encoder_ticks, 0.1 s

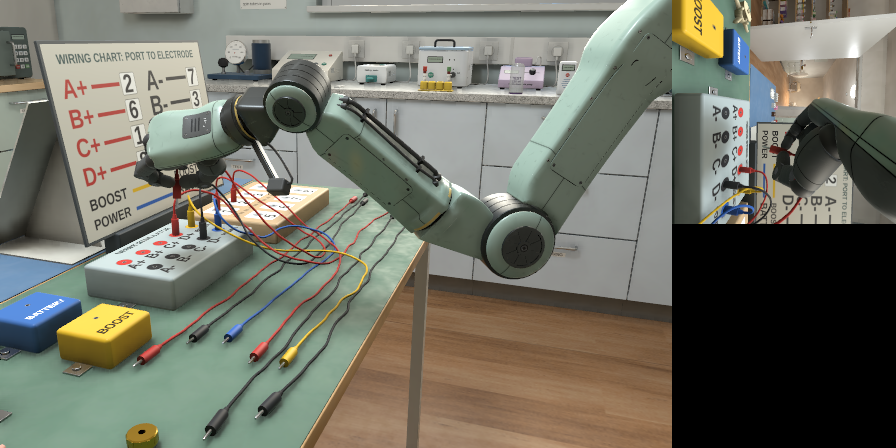R joints -26 24 106 -32 -70 -31, 732 167 879, 55 -57 -62, 79 59 16, 0, tips 23 42 129, 25 66 131, 8 54 75, -13 52 67. Torso joints 463. Base. Camera 235 881 1084, 31 -90 -30, -94 -33 1
1749,2318,3257,1688,1250,1694,0,23,42,129,25,66,131,8,54,75,-13,52,67,463,0,0,2048

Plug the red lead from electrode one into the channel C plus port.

1787,2309,3184,1700,1392,1582,1,24,53,124,27,56,125,8,54,76,-13,52,67,463,0,0,2048
